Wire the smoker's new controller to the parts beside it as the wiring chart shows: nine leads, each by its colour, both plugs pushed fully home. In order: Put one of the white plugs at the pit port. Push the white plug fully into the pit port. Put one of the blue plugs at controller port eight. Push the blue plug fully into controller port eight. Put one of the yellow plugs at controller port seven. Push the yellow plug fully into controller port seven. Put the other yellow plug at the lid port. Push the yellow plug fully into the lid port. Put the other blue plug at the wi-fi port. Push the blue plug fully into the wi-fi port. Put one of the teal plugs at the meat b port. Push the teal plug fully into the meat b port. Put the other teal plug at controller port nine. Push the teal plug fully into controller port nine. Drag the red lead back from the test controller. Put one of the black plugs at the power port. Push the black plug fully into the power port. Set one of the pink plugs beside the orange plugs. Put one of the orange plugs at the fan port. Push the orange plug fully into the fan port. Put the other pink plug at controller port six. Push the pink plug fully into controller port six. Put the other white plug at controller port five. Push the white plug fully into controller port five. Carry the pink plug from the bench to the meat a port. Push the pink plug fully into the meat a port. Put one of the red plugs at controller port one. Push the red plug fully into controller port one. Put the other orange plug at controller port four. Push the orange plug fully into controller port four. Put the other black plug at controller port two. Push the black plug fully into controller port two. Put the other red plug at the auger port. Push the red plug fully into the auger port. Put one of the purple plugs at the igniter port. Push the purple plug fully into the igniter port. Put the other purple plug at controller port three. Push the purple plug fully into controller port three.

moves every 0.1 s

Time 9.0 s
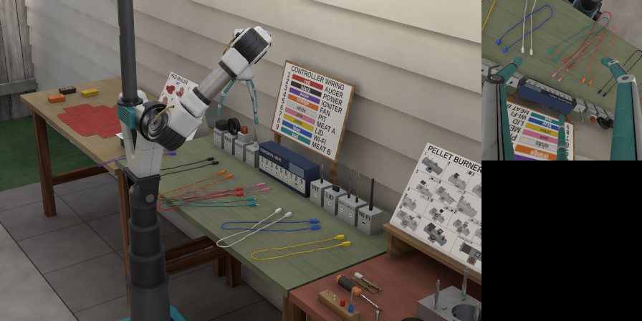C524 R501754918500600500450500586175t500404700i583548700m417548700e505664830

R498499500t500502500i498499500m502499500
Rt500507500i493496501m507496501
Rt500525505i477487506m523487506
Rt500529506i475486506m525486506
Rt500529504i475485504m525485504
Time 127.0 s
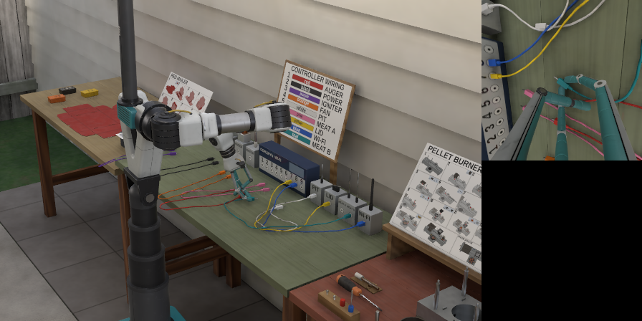C524 R509840912542591501409542499041t500554654i512506701m488506701e529733851

Ri501502502m498502502
Ri503503502m497503502
Ri504503502m496503502
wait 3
Ri504502500m496504499
Ri505503500
Ri507504500m496504499
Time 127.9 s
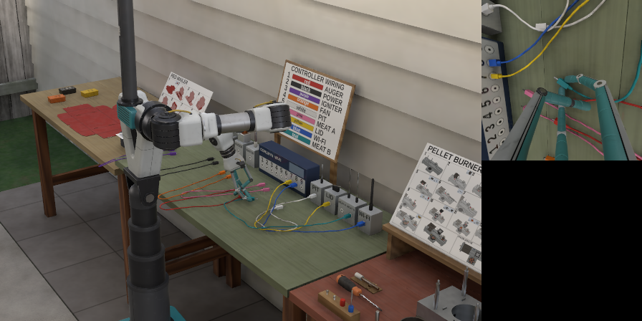C524 R509840912542591501409542499044t500554654i513506701m486508700e529733851

Ri507505501m496504498
Ri506505502
Ri503504503
Ri499503502m501499501
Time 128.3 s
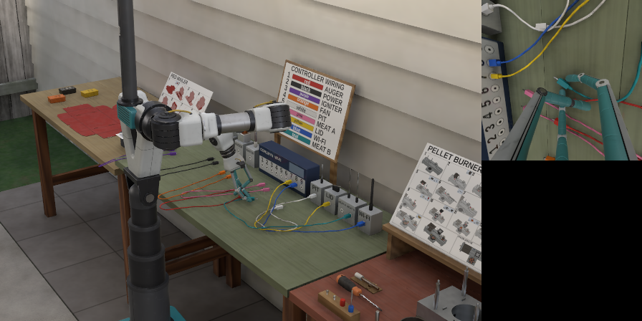C524 R509840912542591501409542499049t500554654i516507701m482512698e529733851

Ri496502502m502497501
Ri495503502m503497501
Ri495503501
Ri496505500
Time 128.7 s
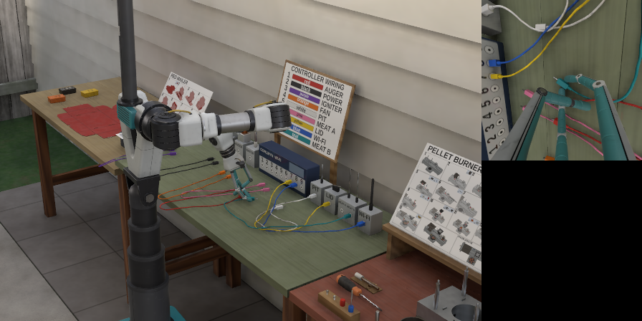C524 R508839912542591500409542499044t500554654i512506702m484509699e529733851

Ri498506500
Ri501507499
Ri504508500
R498499501i505507500
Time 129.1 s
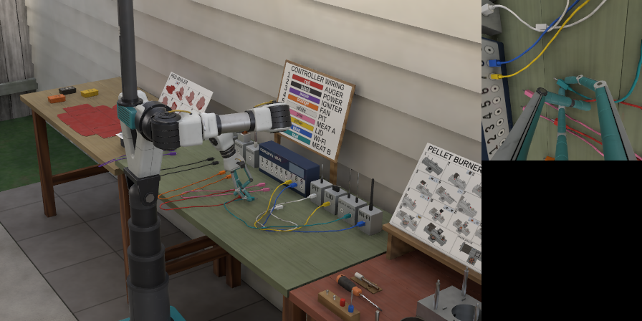C524 R509840912542591500409542499044t500554654i511508700m485509699e529733851

R497492500i507506502
R496485499i509505503
R491479498i507500503
R486477497i500496500
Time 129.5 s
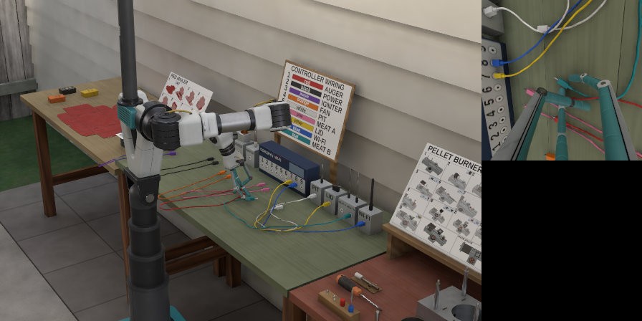C524 R508837911542591501409542499050t500554654i520513703m485509699e529731851

R482482496i496496498
R482489496i497499498
R487495497i498499498
Ri499500498
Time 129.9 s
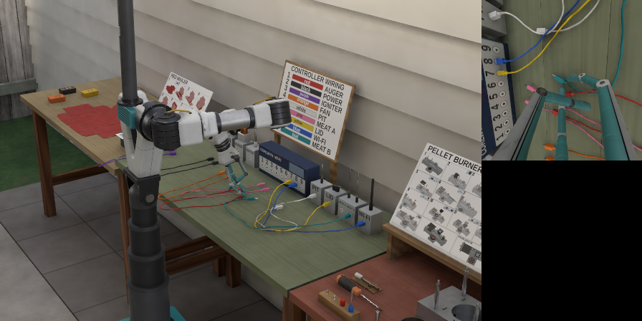C524 R503832910542591501409542499047t500554654i516509701m485509699e528729852

hold
hold
hold
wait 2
R507501503500497500500
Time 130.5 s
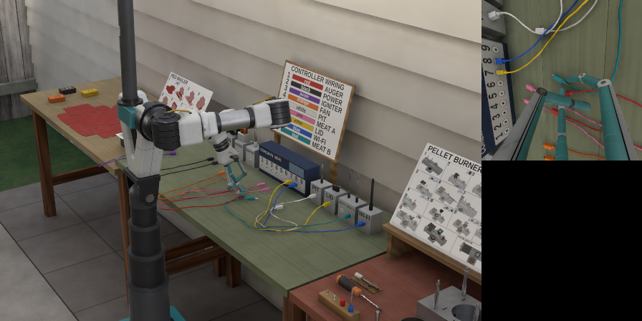C524 R502832910542591501409542499046t500554654i515509699m485509699e528729852

R515505506500494500500
R520512507500493500500
R519518506500493500500e503505491
R512518504
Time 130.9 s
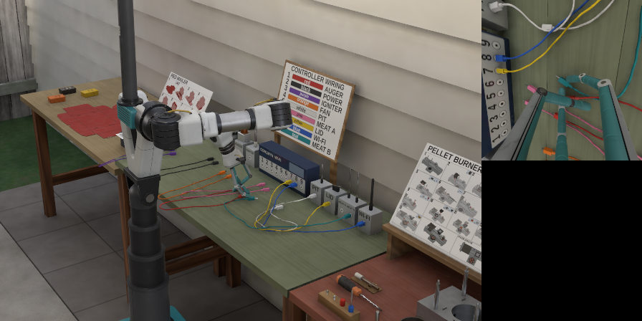C524 R508836912542591503410542493046t500554654i515509699m485509699e529730849

R506514503
R501509501
hold
hold
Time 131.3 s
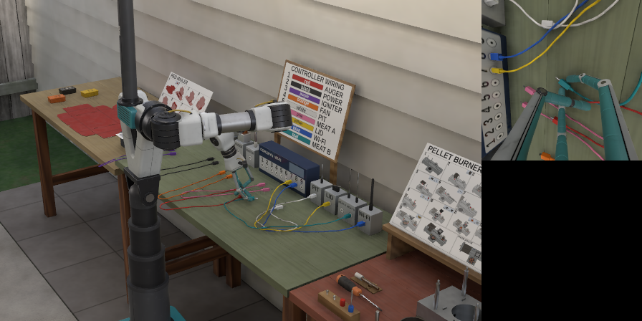C524 R509839912542591504410542491046t500554654i515509699m485509699e529732849

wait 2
Ri494497501m506497501
hold
Ri494496500m506496500
Ri492495499m508495499
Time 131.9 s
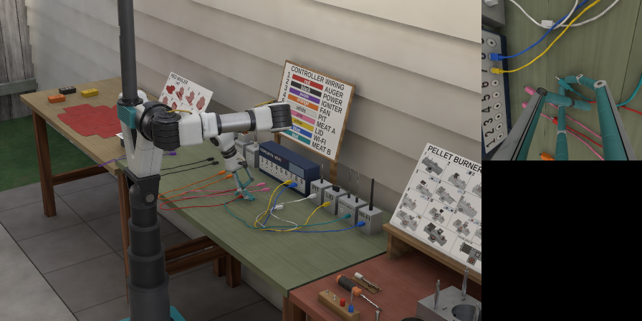C524 R509839912542591504410542491040t500554654i512506701m489506701e529732849

Ri491496498m509495498
Ri490497498m511496497
Ri487498496m514497495
Ri485499495m515499495
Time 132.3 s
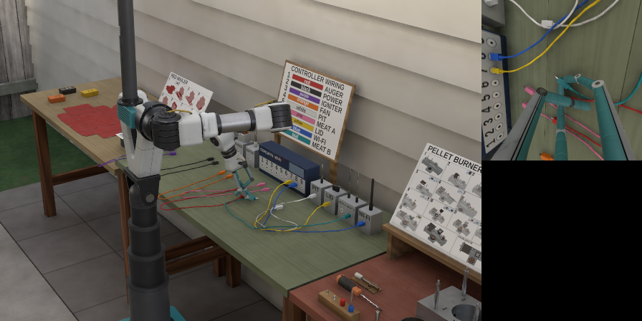C524 R510839912542591504410542491037t500554654i511504701m490503701e529732849

Ri484501495m516501495
hold
hold
hold
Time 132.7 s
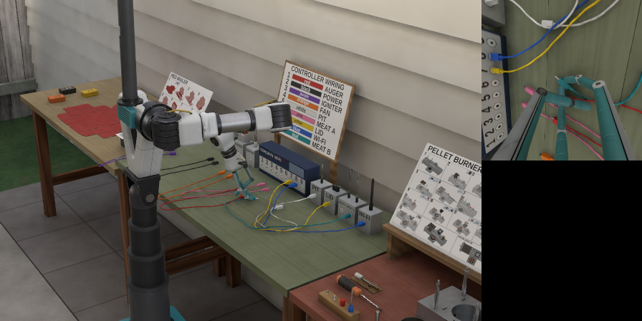C524 R510839912542591504410542491038t500554654i510505701m490505701e529732849

R497491500500499500500
R495481500500497500500
R495468499500494500500
R498459498500490500500
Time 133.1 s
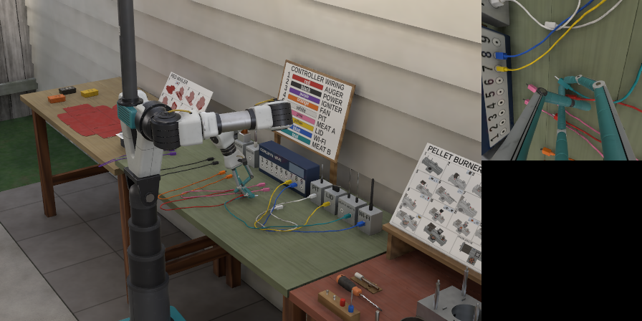C524 R509835913542591505410542489038t500554654i510506701m490505701e530729848

R513457495500487500500e506467468
R530461493500485500500e507468456
R546474491500485500500
R557486491500485500500
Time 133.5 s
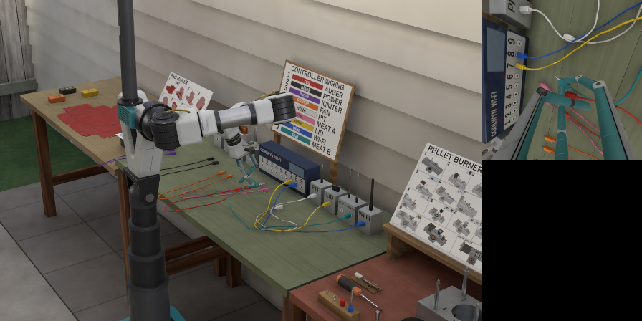C524 R516823911540591511412542476038t500554654i510506701m490505701e532719837

R563496491500485500500
R565503492500484499500e504501449
R562511498500484499500e503507460
R557517506500484499500e502511476
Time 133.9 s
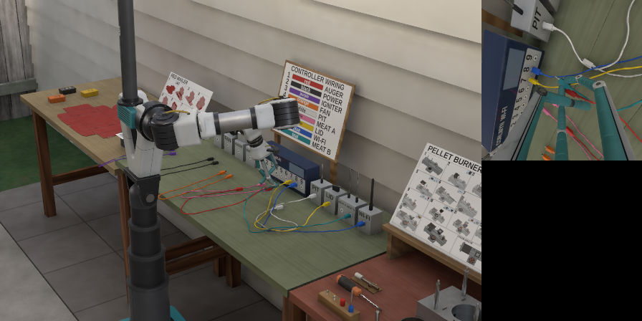C524 R535824909538591518418542462038t500554654i510506701m490505701e534719821

R547520513500485499500e502516489
R538520516500487499500e502516498
R527514516e501512501
R519508513501495499500e501509504
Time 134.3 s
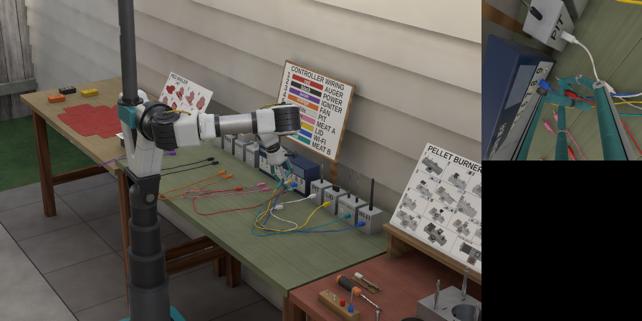C524 R549830914535591522424542450038t500554654i510506701m490506701e534723819

R510503509
hold
hold
hold
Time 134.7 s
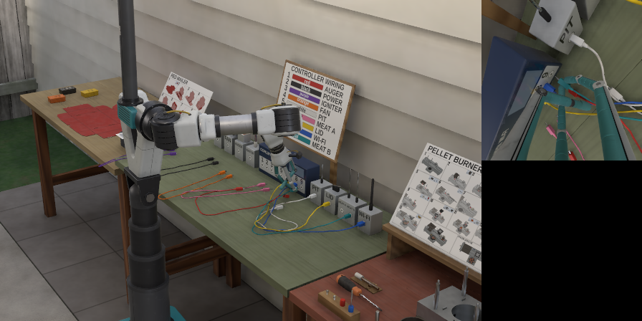C524 R552831916535591524425543449038t500554654i510506701m490506701e534724820

R499499500
hold
hold
hold
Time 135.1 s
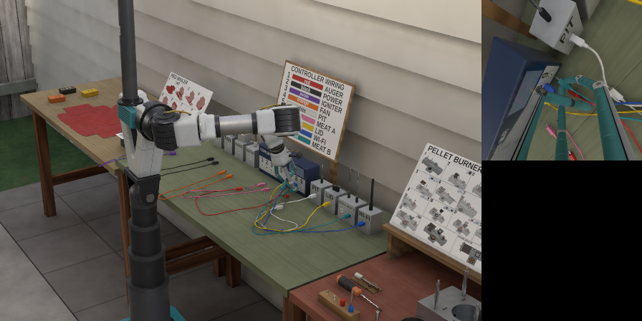C524 R552831916535590524425543449038t500554654i510506701m490506701e534724820

hold
R502499502498499503500
R505499505496498506500
R506498506496498506500
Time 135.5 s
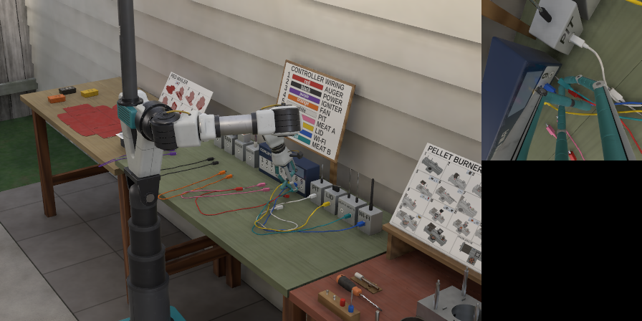C524 R553831916533592523425540448038t500554654i510506701m490506701e534724821

R504498505
R502498504
R502498504
R504498505
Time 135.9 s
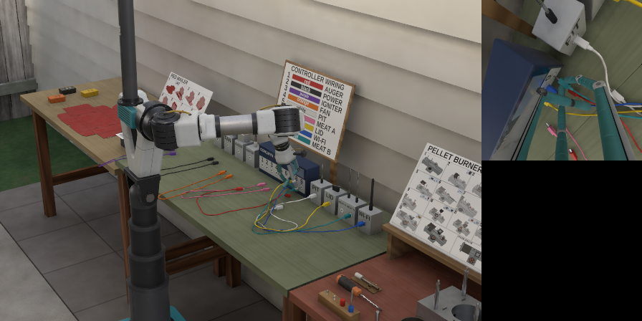C524 R554831917530593521424536446038t500554654i510506701m490506701e534725822

R507498506
R508498506
R508497506
R508497506
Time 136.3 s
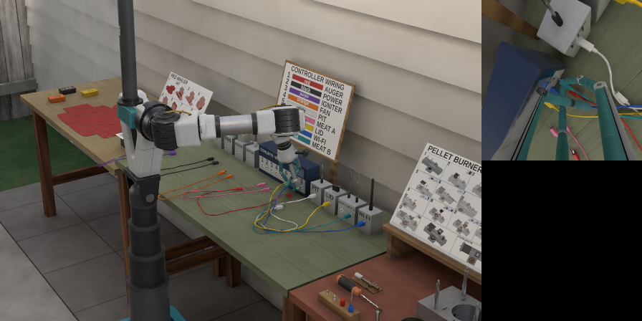C524 R556831919529593521424536446041t500554654i510509701m490509701e534725823

R507497506
R505498504
Rt500499500
R502499502t500498501
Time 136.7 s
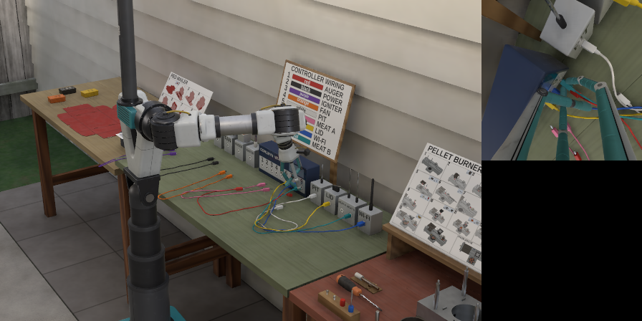C524 R557830920529593521424536446043t500555653i510511701m490510701e534726824

R500500501t500496502
Rt500495503
R500499501t500495504
R501499501
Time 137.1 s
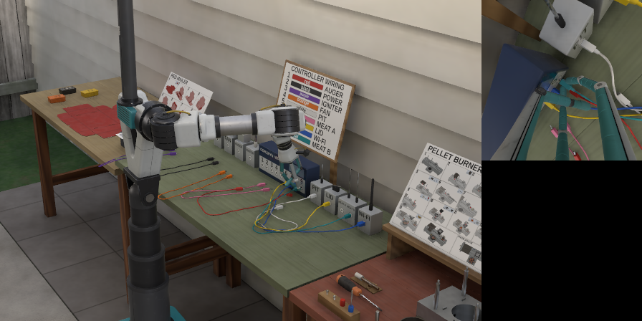C524 R556831919530593521424537446040t500552654i510510701m490509701e534726823

hold
hold
hold
Rt500504497i507504500m493504500
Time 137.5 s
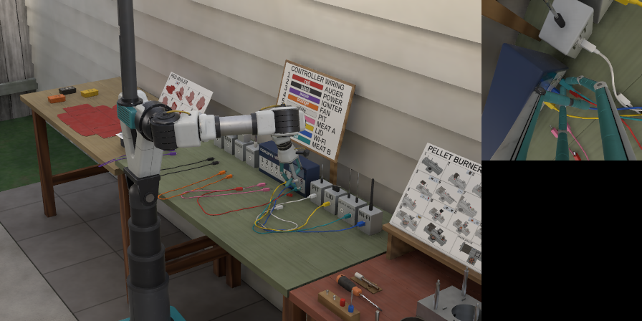C524 R556831919530593522424537446040t500551655i510510701m490509701e534726823

Rt500506497i506504500m494504500
Rt500506497i506503500m494503500
Rt500502499
Rt500498501i499499500
